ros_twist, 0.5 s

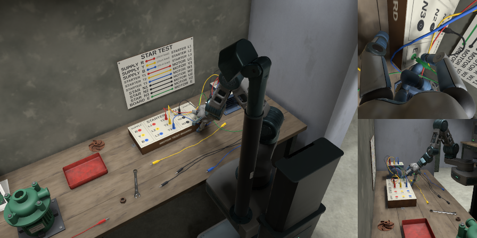R 592 -65 846, 74 -11 -66, 52 -53 67, 53, tips 0 -96 156, 25 0 161, 0 -23 98, 4 0 143. Base. Camera -532 624 2006, 67 -32 -67, -49 -87 -7

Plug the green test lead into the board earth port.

twist: {linear: {x: 0.002, y: -0.002, z: 0.000}, angular: {x: 0.00, y: -0.01, z: 0.16}}
gripper: {position: 0.054}
thumb: {thumb_x: 0.000, thumb_y: 0.000, thumb_z: 0.000}
index: {index_x: 0.000, index_y: 0.000, index_z: 0.000}
middle: {middle_x: 0.000, middle_y: 0.000, middle_z: 0.000}
ring: {ring_x: 0.000, ring_y: 0.000, ring_z: 0.000}
cmd_vel: {linear: {x: 0.000, y: 0.000}, angular: {z: 0.000}}
